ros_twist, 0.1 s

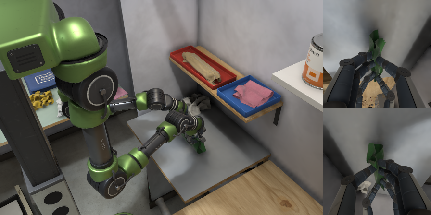R 512 -88 993, 22 22 -95, -97 5 -22, 0, tips 0 -9 144, 12 9 146, -12 6 148. L 513 -15 992, 22 -24 -95, 97 0 23, 0, tips 0 6 145, 12 -12 146, -12 -7 149. Base. Camera -50 -884 1997, 35 68 -64, 86 -50 -7

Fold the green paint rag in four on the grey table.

right_twist: {linear: {x: -0.073, y: -0.003, z: -0.039}, angular: {x: 0.01, y: 0.05, z: 0.00}}
right_gripper: {position: 0.000}
right_thumb: {thumb_x: 0.000, thumb_y: 0.000, thumb_z: 0.000}
right_index: {index_x: 0.000, index_y: 0.000, index_z: 0.000}
right_middle: {middle_x: 0.000, middle_y: 0.000, middle_z: 0.000}
left_twist: {linear: {x: -0.074, y: 0.010, z: -0.028}, angular: {x: -0.06, y: 0.09, z: 0.00}}
left_gripper: {position: 0.000}
left_thumb: {thumb_x: 0.000, thumb_y: 0.000, thumb_z: 0.000}
left_index: {index_x: 0.000, index_y: 0.000, index_z: 0.000}
left_middle: {middle_x: 0.000, middle_y: 0.000, middle_z: 0.000}
cmd_vel: {linear: {x: 0.000, y: 0.000}, angular: {z: 0.00}}
